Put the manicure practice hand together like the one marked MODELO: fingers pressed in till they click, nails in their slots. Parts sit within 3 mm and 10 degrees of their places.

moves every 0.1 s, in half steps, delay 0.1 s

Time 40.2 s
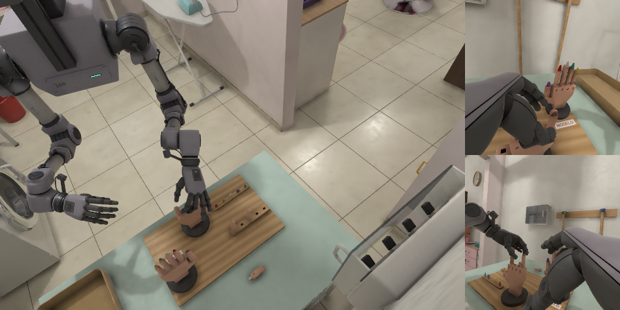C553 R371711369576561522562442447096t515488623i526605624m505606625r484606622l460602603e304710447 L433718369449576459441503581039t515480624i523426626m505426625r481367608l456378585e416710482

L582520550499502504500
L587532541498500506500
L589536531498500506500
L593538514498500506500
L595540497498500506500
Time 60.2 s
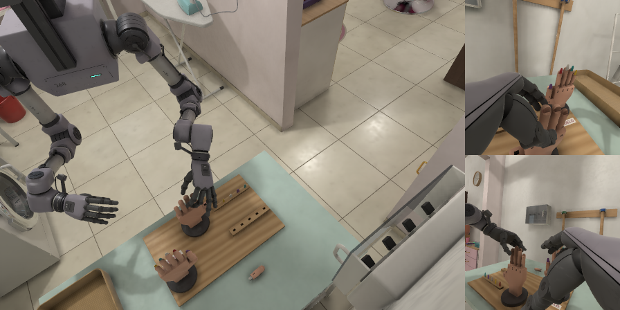C553 R371711369576561522562442447096t515488623i526605624m505606625r484606622l460602603e304710447 L437716373444574462449505586041t515483625i523426626m505426626r481367608l456378585e431706489

Lm500500499
Lt500499500
hold
L500498500
L505482504
L517464506
L540456491501498496500
L559458469503494493500
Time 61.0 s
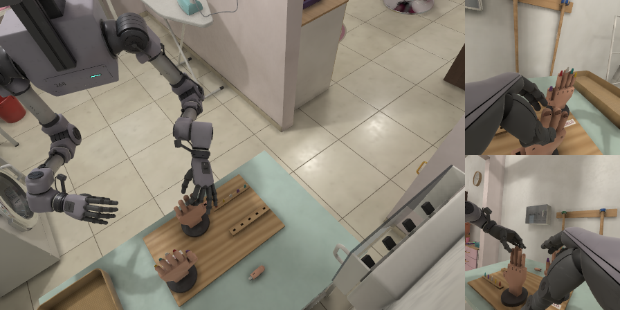C553 R371711369576561522562442447096t515488623i526605624m505606625r484606622l460602603e304710447 L438712373444574462449505586039t515481625i523427625m505426625r481367608l456378585e435704489

L570468450505494491500
L575482443505494491500
L576500439505494491500
L571516437505494491500
L568528434505494493500
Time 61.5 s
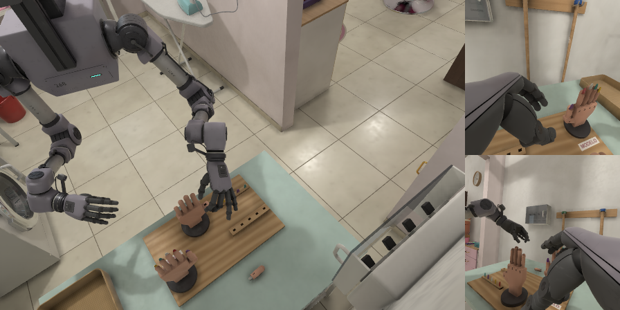C553 R371711369576561522562442447096t515488623i526605624m505606625r484606622l460602603e304710448 L457706361451579463445505584039t515481625i523427625m505426625r481367608l456378585e445699474

L567532436505494493500
L570534434503494493500
L565532435503494493500
L565532435503494493500
L568534434505494493500
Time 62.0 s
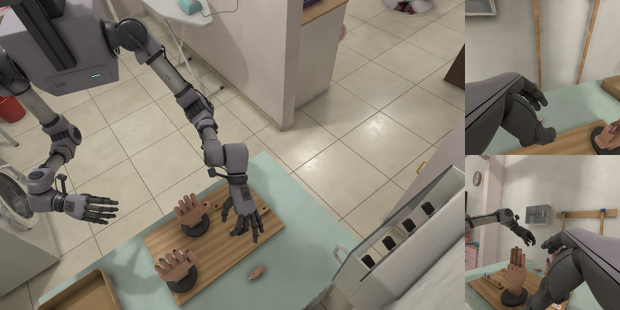C553 R371711369576561522562442447096t515488623i526605624m505606625r484606622l460602603e304710448 L475714344457583464442505581039t515481625i523427625m505426625r481367608l456378585e445694452

L565532437505494493500
L561530440503494493500
L548524452503496493500
L534518466
L515510482
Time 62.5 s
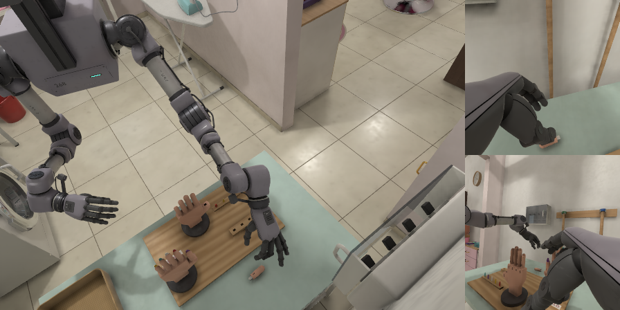C553 R371711369576561522562442447096t515488623i526605624m505606625r484606622l460602603e304710448 L492722328462586465439505579039t515481625i523427625m505426625r481367608l456378585e447679429

hold
L500504500
L500502500
hold
R500508500e500508500 L500508500e497512501
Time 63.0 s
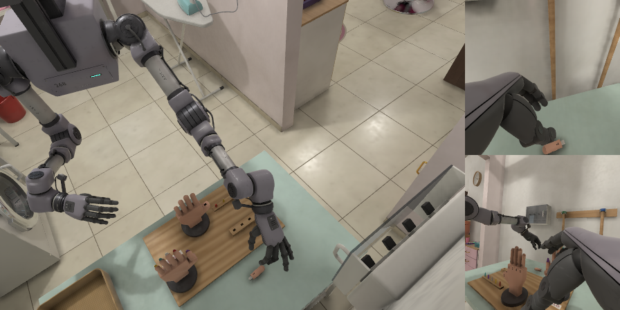C553 R371711369576561522562442447096t515488623i526605624m505606625r484606622l460602603e304710447 L494723326463586465439506579039t515481625i523427625m505426625r481367608l456378585e447675425

R500522500e500522500 L500522500e499524502
R499536502e500536500 L500536500e499538502
R500544500e500542500 L500544500e498544499
R500552500e497544501 L500554500e499542497
R500554500e497544501 L500554500e499542497
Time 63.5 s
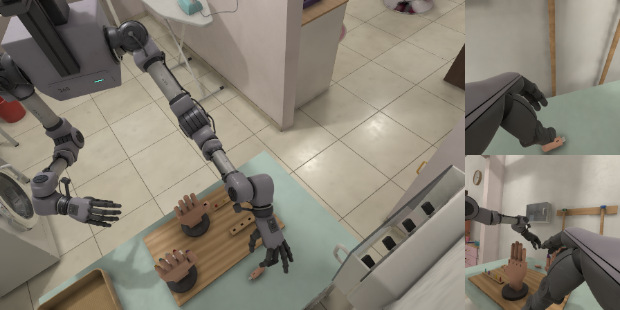C553 R371718369576561522562442447096t515488623i526605624m505606625r484606622l460602603e304717448 L494730326464586465439506579039t515481625i523427625m505426625r481367608l456378585e447682425

R500548500e499544502 L500546500e498544499
R500542500e500542500 L500542500e498544499
R500542500e500542500 L500542500e500544500
R500540500e500542500 L500540500e499544502
R500542500e500542500 L500542500e500544500
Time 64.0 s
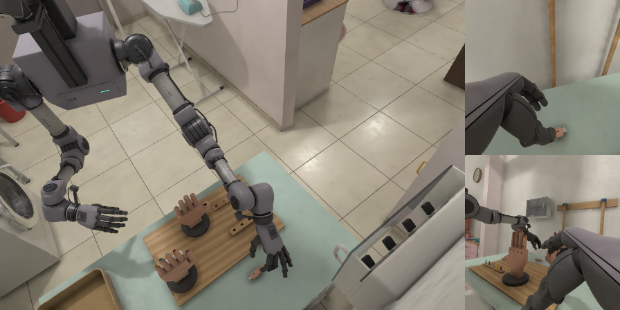C553 R371731369576561522562442447096t515488623i526605624m505606625r484606622l460602603e304729448 L494743325463586465439506579039t515481625i523427625m505426625r481367608l456378585e447693425

R500542500e500542500 L500544500e500544500
R500542500e500542500 L500542500e500544500
R500536500e502542501 L500536500e499546502
R500526500e503538499 L500526500e500542504
Le499522502
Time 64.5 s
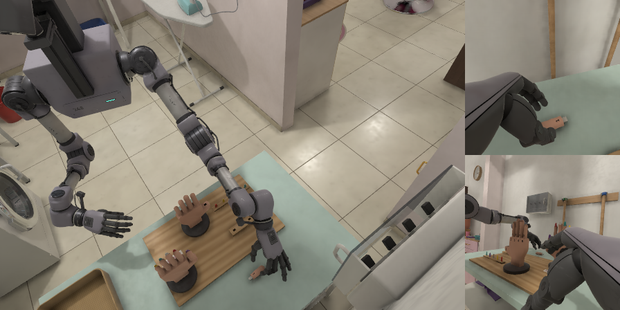C553 R371742369576561522562442447096t515488623i526605624m505606625r484606622l460602603e304740448 L494754325463586465439506579039t515481625i523427625m505426625r481367608l456378585e447705425

hold
hold
L500502500
hold
L500504500
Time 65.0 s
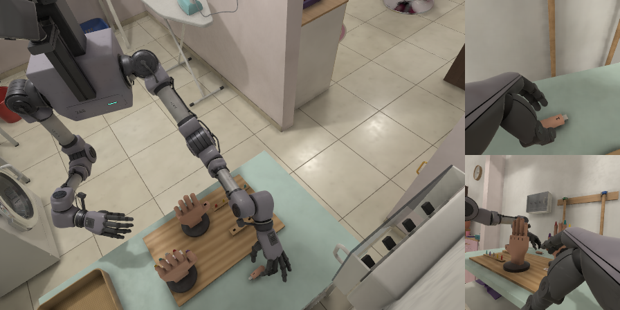C553 R371743369576561522562442447096t515488623i526605624m505606625r484606622l460602603e304743447 L494755325464586465439506579039t515481625i523427625m505426625r481367608l456378585e447708425

L501516498502498501500
L501530498505498504500
L498534499
L500530500
L499520502
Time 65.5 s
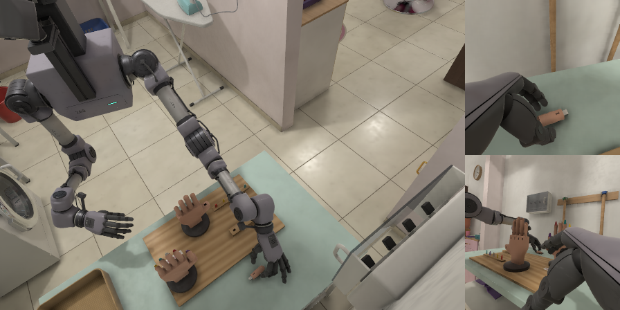C553 R371743369576561522562442447096t515488623i526605624m505606625r484606622l460602603e304743447 L494760325462586467438503578039t515481625i523427625m505426625r481367608l456378585e447704422

hold
L502502501
hold
Lm500500501
hold
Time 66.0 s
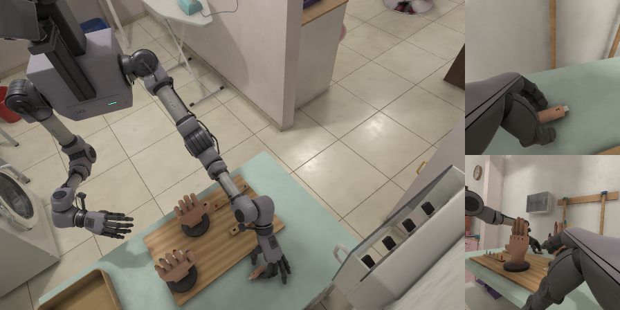C553 R371743369576561522562442447096t515488623i526605624m505606625r484606622l460602603e304743447 L494763325462586467438503578039t515481625i523427625m505427625r481367608l456378585e447703421

hold
Lt500496500i499510501
Lt500480500
Li499510501m500512501
Li499511499m500511501
L497504501t501491498i499512498
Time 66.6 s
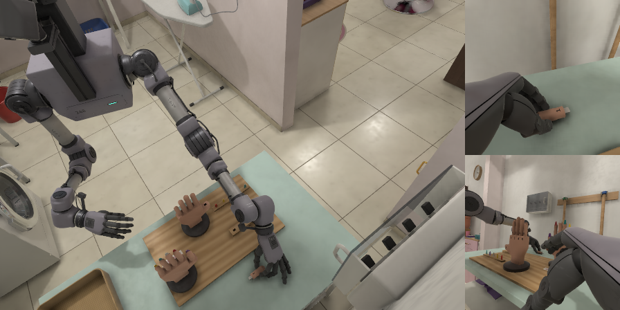C553 R371743369576561522562442447096t515488623i526605624m505606625r484606622l460602603e304743447 L494762325463586467438503578017t514466626i522435627m505432627r481367608l456378585e447703421

Lt502486495i499514497
Li499516495
Lt502484494
Lt503481493
Lt504477492
